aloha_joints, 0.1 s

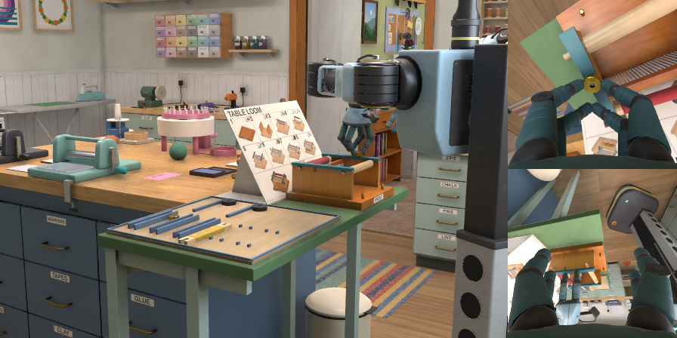R joints -59 135 42 74 -32 77 -9, 521 -262 188, -14 46 -88, -95 -30 0, 112, tips 19 -66 131, 19 66 131, -19 66 131, -19 -66 131. L joints 90 -5 -92 55 -94 86 153, 542 -64 132, 9 0 -100, -5 100 0, 19, tips 19 17 130, 19 -18 131, -19 -6 126, -19 6 126. Torso joints 734. Base. Camera -1029 1111 435, 87 -46 -18, -46 -89 0
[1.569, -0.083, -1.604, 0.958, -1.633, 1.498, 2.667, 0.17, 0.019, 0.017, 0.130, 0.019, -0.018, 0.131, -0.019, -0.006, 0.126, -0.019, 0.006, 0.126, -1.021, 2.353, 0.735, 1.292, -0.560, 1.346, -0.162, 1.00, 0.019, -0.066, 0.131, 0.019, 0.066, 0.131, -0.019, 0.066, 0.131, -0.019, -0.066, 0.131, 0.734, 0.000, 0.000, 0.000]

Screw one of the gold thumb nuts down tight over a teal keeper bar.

[1.562, -0.083, -1.589, 0.954, -1.611, 1.472, 2.090, 0.04, 0.019, 0.003, 0.125, 0.019, 0.005, 0.120, -0.019, 0.003, 0.122, -0.019, -0.003, 0.122, -1.022, 2.353, 0.735, 1.291, -0.560, 1.347, -0.162, 1.00, 0.019, -0.066, 0.131, 0.019, 0.066, 0.131, -0.019, 0.066, 0.131, -0.019, -0.066, 0.131, 0.734, 0.000, 0.000, 0.000]
